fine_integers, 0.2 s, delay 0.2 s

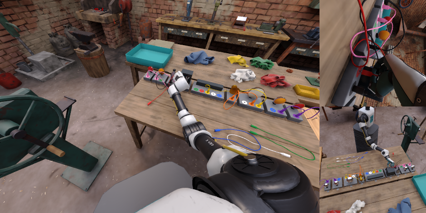R 675 -492 868, 31 -82 -49, 94 34 3, 0, tips 16 37 106, 20 53 108, 7 45 63, -10 43 56, -22 42 51. Base. Camera 100 -35 1390, 57 -27 -78, -39 -92 3
67465,-49224,86807,12633,17537,-6998,0,1586,3738,10591,1968,5320,10822,664,4496,6278,-1012,4330,5588,-2181,4172,5064,0,0,0

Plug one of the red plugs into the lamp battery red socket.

66872,-48718,86415,12619,17555,-7028,0,1854,4933,9954,2125,4038,10039,664,4429,6301,-1024,4357,5570,-2145,4171,5062,0,-2,-3
